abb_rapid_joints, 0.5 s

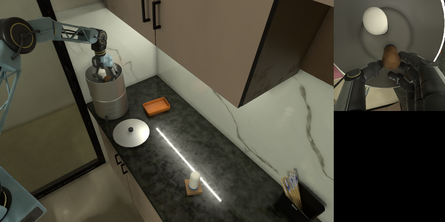R joints -29 54 -17 68 15 59 55, 856 281 302, 1 -1 -100, 72 -69 1, 37, tips 0 -27 176, 30 31 179, 0 33 179, -30 6 172. Torso joints 694. Camera 160 -621 1141, 58 39 -72, 56 -83 1
MoveAbsJ [-28.6,54.3,-16.7,68.3,14.9,59.1,54.9], vmax, fine, tool0;
g_MoveTo 36.8;
Set_thumb [0.0,-26.7,175.6];
Set_index [30.3,31.0,178.7];
Set_middle [0.0,33.4,178.9];
Set_ring [-30.3,6.0,171.8];
Set_torso [694.5];

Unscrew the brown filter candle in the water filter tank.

MoveAbsJ [-20.9,53.9,-4.2,66.9,4.1,59.2,7.4], vmax, fine, tool0;
g_MoveTo 22.0;
Set_thumb [0.0,2.2,163.6];
Set_index [30.3,7.4,171.7];
Set_middle [0.0,8.7,171.8];
Set_ring [-30.3,8.8,173.7];
